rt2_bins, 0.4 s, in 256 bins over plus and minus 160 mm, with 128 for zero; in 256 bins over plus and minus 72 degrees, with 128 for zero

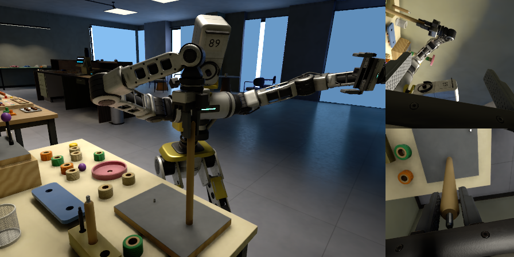R 413 -217 334, 0 0 -100, -46 89 0, 28. L 479 343 499, -1 -100 2, 14 2 99, 110. Base. Camera 997 -486 533, -87 41 -28, 42 91 2

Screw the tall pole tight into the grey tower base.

0 128 128 127 128 128 125 218 128 128 128 128 128 128 0 128 128 128
